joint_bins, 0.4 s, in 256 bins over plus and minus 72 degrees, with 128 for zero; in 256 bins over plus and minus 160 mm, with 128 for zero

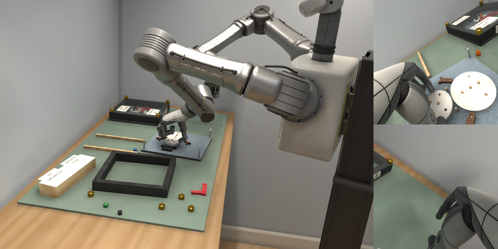R joints 104 59 -108 111 -99 92 -36, 538 -265 120, 0 0 -100, 27 -96 0, 21, tips 15 25 122, 17 77 124, 7 47 80, -11 44 71. L joints 100 35 -118 127 40 -73 148, 559 10 39, 5 -12 -99, -97 -25 -1, 33, tips 14 -17 125, 16 -84 125, 7 -48 68, -11 -47 60. Torso joints 651. Base. Camera -131 1250 635, 42 -84 -35, -88 -47 6

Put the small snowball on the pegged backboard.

128 128 128 128 128 128 128 52 128 128 128 128 128 128 128 128 128 128 128 128 128 128 128 128 127 129 127 45 128 128 128 128 128 128 128 128 128 128 128 128 128 128 128 128
